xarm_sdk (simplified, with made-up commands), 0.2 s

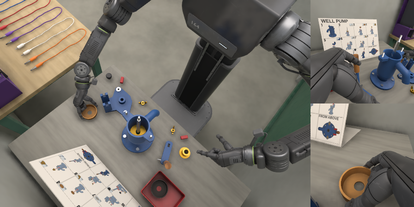R 522 -254 19, 0 60 -80, 100 -1 0, 49, tips 13 -2 104, 12 84 105, 5 36 63, -9 34 56, -18 33 50. L 340 235 267, -14 -73 -67, -98 19 0, 57, tips 13 8 104, 13 -86 105, 6 -37 62, -8 -34 55, -17 -33 50. Base. Camera 616 144 962, -34 -20 -92, -68 73 9
right.set_servo_cartesian([522.2, -253.9, 19.5, 180.0, -36.9, 89.6])
right.set_gripper_position(521)
right.move_thumb(12.5, -1.7, 104.4)
right.move_index(12.4, 84.5, 104.8)
right.move_middle(5.1, 36.2, 62.5)
right.move_ring(-8.5, 33.6, 55.6)
right.move_little(-17.7, 33.0, 50.2)
left.set_servo_cartesian([340.1, 235.4, 266.5, -179.9, -48.0, -100.8])
left.set_gripper_position(597)
left.move_thumb(12.9, 7.8, 104.0)
left.move_index(12.7, -86.1, 104.7)
left.move_middle(5.5, -36.6, 62.0)
left.move_ring(-8.0, -34.0, 55.3)
left.move_little(-17.4, -33.2, 49.9)
base.move(0.0, 0.0, 0.0)

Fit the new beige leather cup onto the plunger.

right.set_servo_cartesian([522.1, -254.0, 19.4, 180.1, -36.9, 89.5])
right.set_gripper_position(341)
right.move_thumb(12.5, 1.6, 104.4)
right.move_index(12.4, 77.6, 104.9)
right.move_middle(5.1, 36.1, 62.5)
right.move_little(-17.8, 32.9, 49.9)
left.set_servo_cartesian([340.1, 235.4, 266.3, -179.9, -48.0, -100.7])
left.set_gripper_position(595)
left.move_thumb(13.0, 7.9, 104.0)
left.move_index(13.2, -86.4, 105.0)
left.move_middle(5.6, -36.7, 61.5)
left.move_little(-17.2, -33.2, 50.0)
base.move(-0.2, -0.1, 0.0)
